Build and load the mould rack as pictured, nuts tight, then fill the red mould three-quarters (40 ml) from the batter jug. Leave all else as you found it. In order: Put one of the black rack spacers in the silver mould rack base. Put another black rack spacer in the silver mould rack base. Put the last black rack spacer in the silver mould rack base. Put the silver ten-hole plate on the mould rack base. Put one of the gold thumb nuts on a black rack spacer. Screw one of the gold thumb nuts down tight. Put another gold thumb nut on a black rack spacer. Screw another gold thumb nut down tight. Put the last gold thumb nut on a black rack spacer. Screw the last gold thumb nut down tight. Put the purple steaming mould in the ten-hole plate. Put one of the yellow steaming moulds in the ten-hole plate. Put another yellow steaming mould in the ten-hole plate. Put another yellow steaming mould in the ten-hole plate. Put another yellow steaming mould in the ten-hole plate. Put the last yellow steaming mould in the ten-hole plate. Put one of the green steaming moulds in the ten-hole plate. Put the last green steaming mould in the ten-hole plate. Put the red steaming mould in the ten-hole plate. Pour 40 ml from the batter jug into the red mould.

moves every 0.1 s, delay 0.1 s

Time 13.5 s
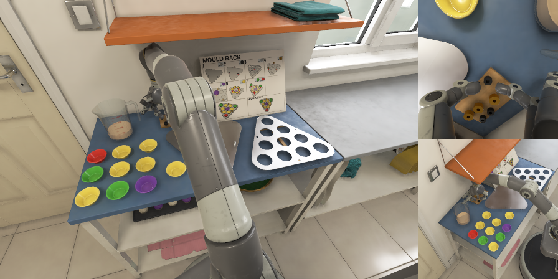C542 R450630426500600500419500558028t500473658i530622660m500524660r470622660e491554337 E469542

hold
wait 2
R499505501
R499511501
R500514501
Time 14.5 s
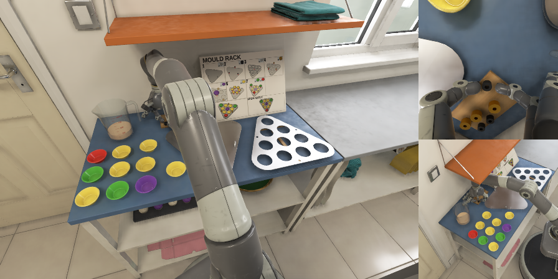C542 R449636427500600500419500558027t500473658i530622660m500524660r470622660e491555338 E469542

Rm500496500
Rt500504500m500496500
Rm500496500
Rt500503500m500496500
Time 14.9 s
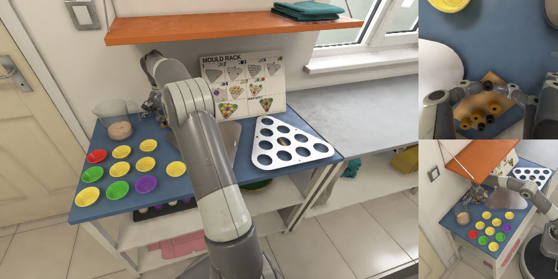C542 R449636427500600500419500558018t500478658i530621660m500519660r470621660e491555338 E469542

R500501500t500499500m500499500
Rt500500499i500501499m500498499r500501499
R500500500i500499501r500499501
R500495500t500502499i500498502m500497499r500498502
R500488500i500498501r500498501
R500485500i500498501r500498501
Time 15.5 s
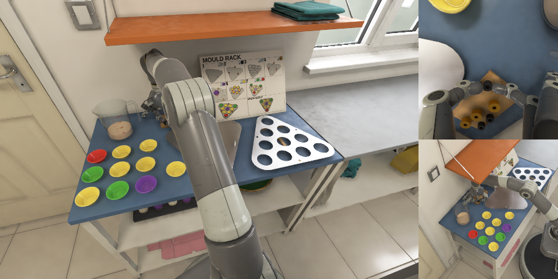C542 R449633427500600500418500558016t500478657i530618663m500517660r470618663e491554338 E469542

R502485500i500498501r500498501
R506486500i500495504r500495504
R512487500i500494504r500494504
R522490500500494500500
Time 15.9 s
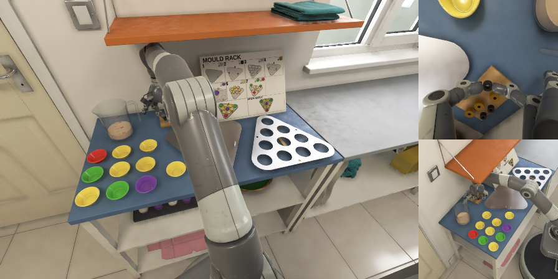C542 R452627427500600500418500558016t500478657i530614666m500517660r470614666e492553337 E469542

R532493500500486500500
R539497501500476500500
R544501501500467500500
R547503501500463500500
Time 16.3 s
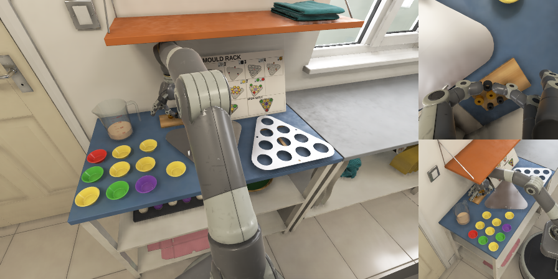C542 R469626427500600500403499526016t500478657i530611667m500517660r470611667e502548334 E469542

R547503500500464499500
R541502500500468499500
R534502501499473500500
R525501501499481500500
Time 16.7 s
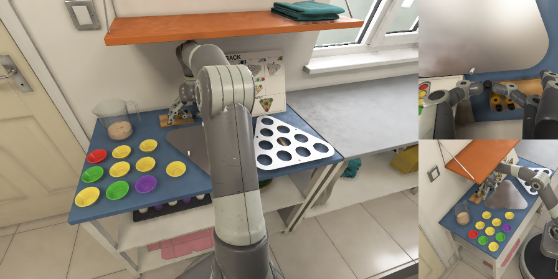C542 R487627428500600500403500477016t500478657i530611667m500517660r470611667e511545333 E469542

R516501500500488499500
R507500499500494499500
R502500500
hold
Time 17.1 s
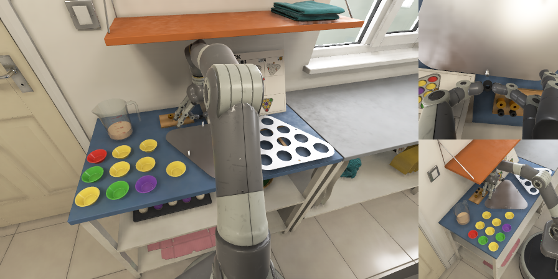C542 R491627428500600500406500465016t500478657i530611667m500517660r470611667e513544333 E469542

hold
R502501494
R504503489
R504502490
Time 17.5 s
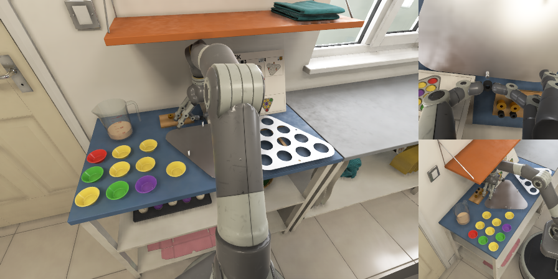C542 R492628426500600500406500466016t500478657i530611667m500517660r470611667e514543331 E469542

R502503494
R501505498
R501505500
R500506500
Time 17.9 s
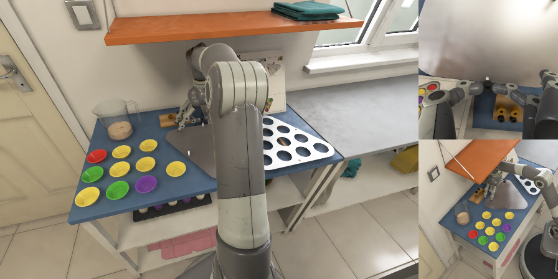C542 R493630424500600500406500466016t500478657i530611667m500517660r470611667e514542330 E469542

R500507500
R500509500
R500509500
R500506500
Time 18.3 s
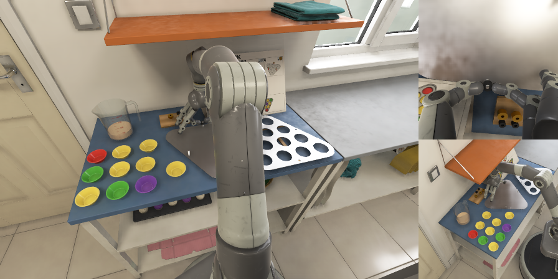C542 R493633424500600499406500466016t500478657i530611667m500517660r470611667e514543331 E469542

Rt500501500
Rm500499500
Rt500499500m500501500
Rt500498500m500502500
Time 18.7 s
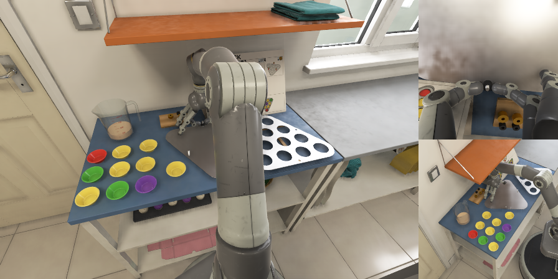C542 R493634424500600500406500466016t500478658i530611667m500518660r470611667e514543331 E469542

Rt500496500m500504500
Rt500495500m500505500
Ri500507495m500506500r500507495
Ri500510493r500510493
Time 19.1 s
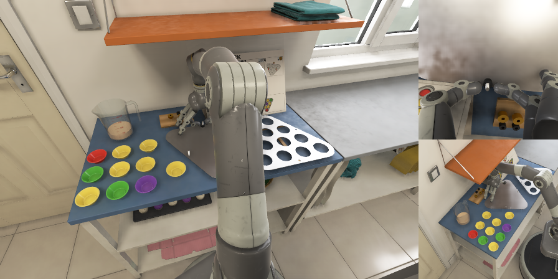C542 R493634424500600500406500466026t500474658i530612667m500523660r470612667e514543331 E469542

Ri500511492r500511492
Ri500508494r500508494
R500498500t500501500m500499500
R499489500500499500500i500502498r500502498
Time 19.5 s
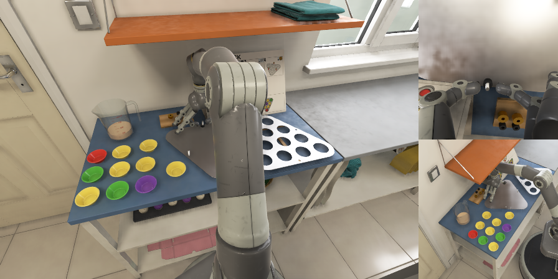C542 R493634424500600500406500466029t500473658i530624658m500525660r470624658e514543331 E469542

R495481500500497500500
R482485499500491500500i500501499r500501499
R467495500500483500500i500504497r500504497
R455501502500477500500
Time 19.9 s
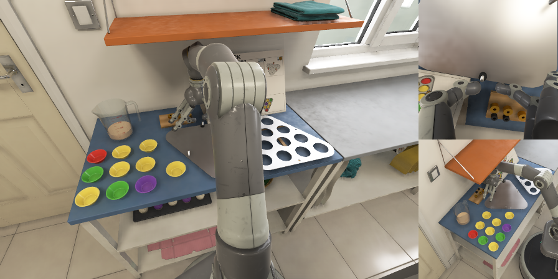C542 R487628424500600500410500456027t500474658i530622660m500524660r470622660e513542330 E469542

R452503506500473500500i500502498r500502498
R458503521500471500500
R469503536500471500500
R481504539500475500500
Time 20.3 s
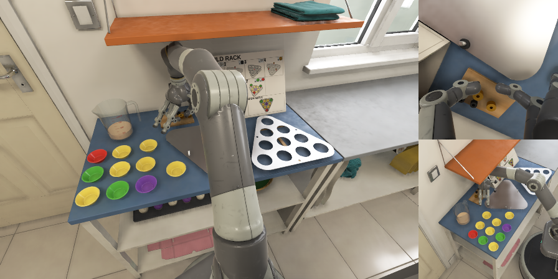C542 R468629430501600500436500423027t500474658i530625656m500524660r470625657e507549338 E469542

R489503536501480501500
R494502530501485501500
R497502521501490500500
R496501513501493500500e499524516
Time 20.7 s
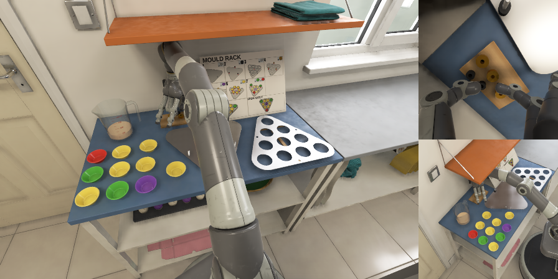C542 R463630444500600499460499408027t500474658i530625657m500524660r470625657e500567352 E469542

R498499509501496500500e505521514
R502501506e504510507
R501500502
hold
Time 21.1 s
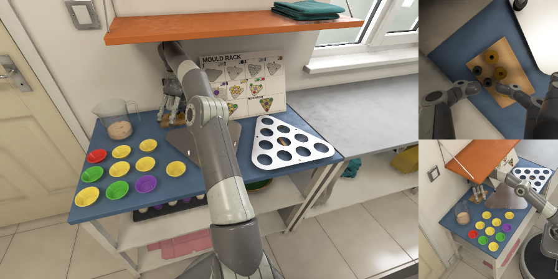C542 R462630447500600500465500406027t500474658i530625657m500524660r470625657e500575357 E469542

hold
hold
R500505499
R500510499
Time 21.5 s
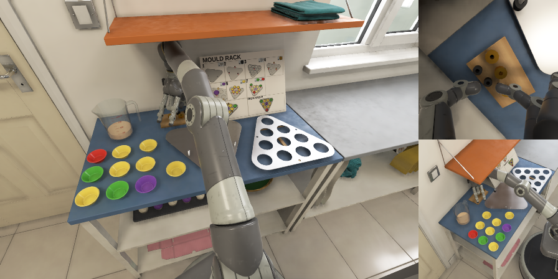C542 R462630448500600500465500406027t500474658i530625657m500524660r470625657e500575357 E469542

R500511499
R500510499
R499507500
R498504501
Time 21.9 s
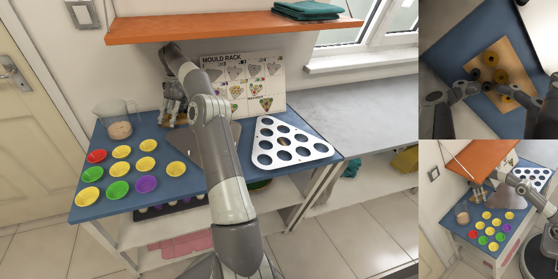C542 R462635447500600500465500406027t500474658i530625657m500524660r470625657e502574357 E469542

hold
Rt500504500m500496500
Rt500505500m500495500
hold
